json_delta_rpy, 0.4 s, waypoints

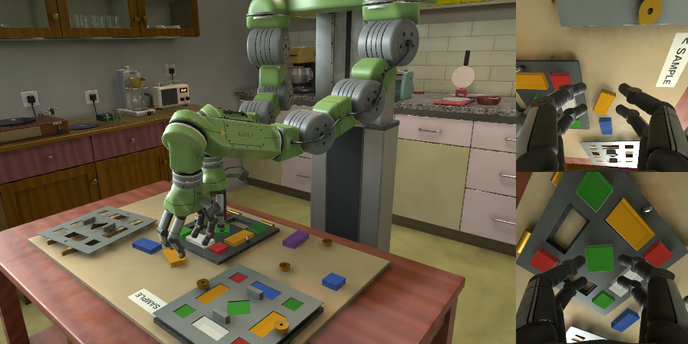R 479 -57 53, 0 0 -100, 74 67 0, 47, tips 18 -31 146, 18 31 146, -18 31 146, -18 -32 146. L 623 17 77, -6 -19 -98, 100 -4 -5, 46, tips 19 31 147, 18 -31 146, -18 -30 146, -18 30 146. Base. Camera 1101 660 480, -71 -64 -30, -66 75 -3

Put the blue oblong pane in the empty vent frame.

{"right": {"position": {"x": 115.7, "y": -65.0, "z": 2.3}, "rotation": {"roll": 0.1, "pitch": 0.4, "yaw": -27.2}, "grip": 0.36, "thumb": {"thumb_x": 0.0, "thumb_y": -0.3, "thumb_z": 0.0}, "index": {"index_x": 0.0, "index_y": -0.8, "index_z": 1.0}, "middle": {"middle_x": 0.0, "middle_y": -0.8, "middle_z": 1.0}, "ring": {"ring_x": 0.0, "ring_y": 0.7, "ring_z": 1.0}}, "left": {"position": {"x": 0.5, "y": -0.1, "z": -1.1}, "rotation": {"roll": 0.1, "pitch": 0.0, "yaw": 0.0}, "thumb": {"thumb_x": 0.0, "thumb_y": -0.2, "thumb_z": 0.0}, "index": {"index_x": 0.0, "index_y": -0.4, "index_z": 0.1}, "middle": {"middle_x": 0.0, "middle_y": 0.3, "middle_z": -0.1}, "ring": {"ring_x": 0.0, "ring_y": 0.0, "ring_z": -0.1}}, "base": {"forward": 0.1, "left": 0.2, "turn_left": 0.0}}
